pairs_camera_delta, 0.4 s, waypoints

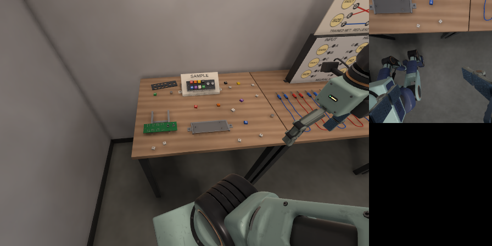R 350 34 454, 0 64 77, 94 -26 22, 138. Base. Camera 665, 0 -64 -77

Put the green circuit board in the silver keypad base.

position x=-7 y=-2 z=+2 grip=-40
